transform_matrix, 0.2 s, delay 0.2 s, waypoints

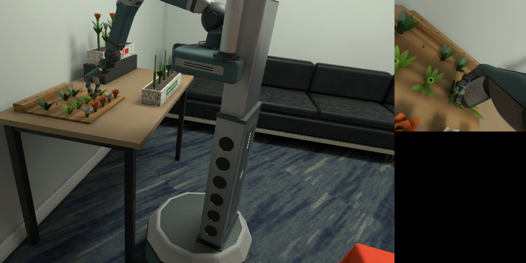R 662 35 811, 0 0 -100, 100 3 0, 6, tips 15 35 124, 24 55 126, 6 57 125. Base. Camera -341 1052 1281, 34 -84 -43, -90 -42 11
matrix: -0.032 0.999 0.004 0.662 0.999 0.032 0.001 0.035 0.001 0.004 -1.000 0.811; gripper: 0.006; thumb: 0.015 0.035 0.124; index: 0.024 0.055 0.126; middle: 0.006 0.057 0.125
base: 0.000 0.000 0.000

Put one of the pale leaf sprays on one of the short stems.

matrix: -0.028 1.000 -0.001 0.659 1.000 0.028 -0.002 0.031 -0.002 -0.001 -1.000 0.835; gripper: 0.000; thumb: 0.016 0.043 0.122; index: 0.023 0.051 0.124; middle: 0.006 0.052 0.123
base: 0.000 0.000 -0.001
